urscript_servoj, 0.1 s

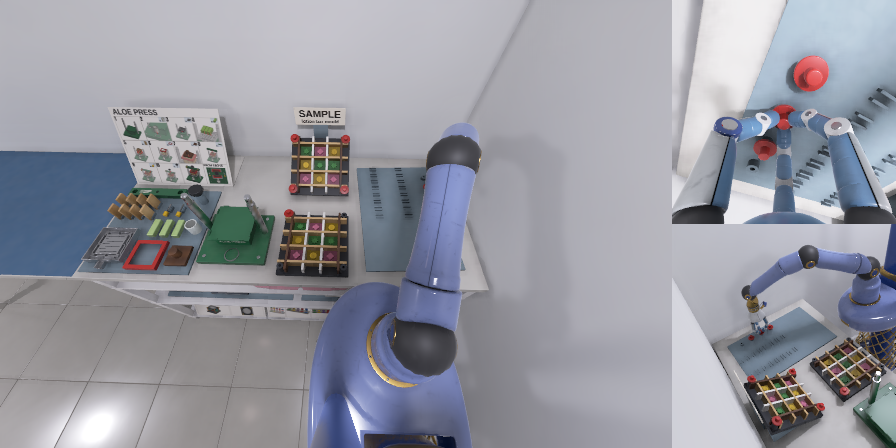R joints 10 58 -22 68 22 58 -124, 605 -222 41, 0 -1 -100, 1 100 -1, 12, tips 0 -15 146, 12 7 145, -11 7 145. Torso joints 523. Base. Head 1 57. Camera 10 153 734, 54 1 -84, 2 -100 0
servoj([0.1733, 1.0043, -0.3884, 1.1938, 0.3815, 1.0066, -2.1630])
rq_move(234)
set_thumb([0.000, -0.015, 0.146])
set_index([0.012, 0.007, 0.145])
set_middle([-0.011, 0.007, 0.145])
set_torso([0.523])
set_base([0.000, 0.000, 0.0000])
set_head([0.0244, 0.9944])

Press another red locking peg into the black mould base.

rq_move(255)
set_thumb([0.000, -0.008, 0.141])
set_index([0.003, 0.002, 0.140])
set_middle([-0.001, 0.001, 0.139])
set_base([0.000, 0.000, -0.0001])
